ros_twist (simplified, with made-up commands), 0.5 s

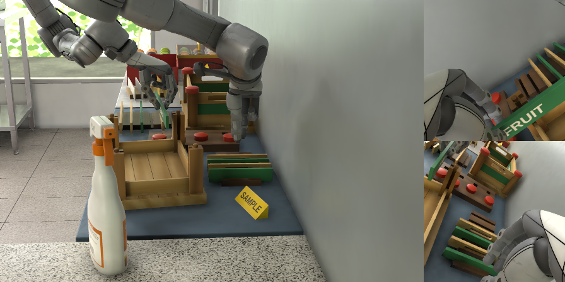R 607 -290 947, 0 0 -100, 42 91 0, 13, tips 16 36 134, 26 65 135, 7 65 135, -11 44 71. L 493 7 943, 13 -1 -99, -99 10 -13, 2, tips 17 -42 134, 25 -61 135, 7 -61 134, -11 -46 60. Base. Camera 229 -1400 1336, 26 91 -33, 96 -27 1

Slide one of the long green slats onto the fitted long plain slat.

right_twist: {linear: {x: 0.000, y: 0.000, z: 0.000}, angular: {x: 0.00, y: 0.00, z: 0.00}}
right_gripper: {position: 0.013}
right_thumb: {thumb_x: 0.000, thumb_y: 0.000, thumb_z: 0.000}
right_index: {index_x: 0.000, index_y: 0.000, index_z: 0.000}
right_middle: {middle_x: 0.000, middle_y: 0.000, middle_z: 0.000}
right_ring: {ring_x: 0.000, ring_y: 0.000, ring_z: 0.000}
left_twist: {linear: {x: -0.015, y: -0.226, z: 0.049}, angular: {x: 0.02, y: 0.03, z: 0.03}}
left_gripper: {position: 0.000}
left_thumb: {thumb_x: 0.000, thumb_y: 0.000, thumb_z: 0.000}
left_index: {index_x: 0.000, index_y: 0.000, index_z: 0.000}
left_middle: {middle_x: 0.000, middle_y: 0.000, middle_z: 0.000}
left_ring: {ring_x: 0.000, ring_y: 0.000, ring_z: 0.000}
cmd_vel: {linear: {x: 0.000, y: 0.000}, angular: {z: 0.000}}
